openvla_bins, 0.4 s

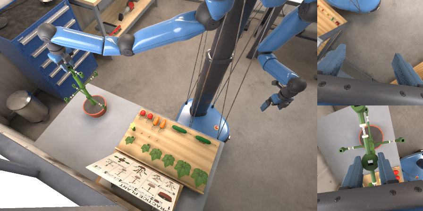R -467 -201 916, -9 41 91, 56 -73 39, 32. L 658 13 1028, 2 49 87, 100 -9 3, 94. Base. Camera 1158, -2 -49 -87

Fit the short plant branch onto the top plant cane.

127 129 133 127 129 129 0 128 128 128 128 128 128 255 128 128 128
